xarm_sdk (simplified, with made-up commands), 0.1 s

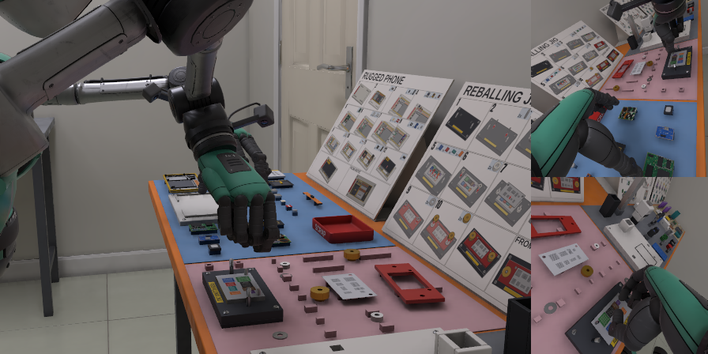R 452 34 62, 0 -3 -100, 35 -94 3, 5, tips 17 32 106, 18 61 108, 6 43 74, -10 40 66, -22 39 59. L 478 321 89, 0 -30 -96, -63 75 -23, 96, tips 15 12 123, 21 -106 124, 4 -106 125, -13 -107 122, -28 -104 102. Base. Camera 276 -734 335, 24 95 -21, 97 -25 0
right.set_servo_cartesian([451.8, 33.9, 62.4, 178.3, 0.4, 20.6])
right.set_gripper_position(45)
right.move_thumb(17.1, 32.1, 106.4)
right.move_index(18.1, 61.5, 107.5)
right.move_middle(6.1, 43.0, 73.9)
right.move_ring(-9.8, 40.2, 65.9)
right.move_little(-21.9, 39.5, 58.9)
left.set_servo_cartesian([478.0, 320.7, 89.0, -166.4, -10.7, -142.6])
left.set_gripper_position(850)
left.move_thumb(15.1, 12.0, 123.1)
left.move_index(21.1, -105.7, 124.2)
left.move_middle(4.0, -106.2, 125.3)
left.move_ring(-12.5, -106.9, 121.6)
left.move_little(-28.1, -104.4, 102.2)
base.move(0.0, 0.0, 0.0)

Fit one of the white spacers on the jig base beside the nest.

right.set_servo_cartesian([480.0, 68.5, 59.8, 178.0, 0.0, 37.2])
right.set_gripper_position(46)
right.move_index(18.0, 61.3, 107.4)
right.move_middle(6.0, 43.1, 74.3)
right.move_ring(-9.9, 40.5, 65.9)
right.move_little(-20.9, 38.7, 59.7)
left.set_servo_cartesian([478.2, 320.6, 89.2, -166.4, -10.7, -142.6])
base.move(0.2, 0.0, 0.0)
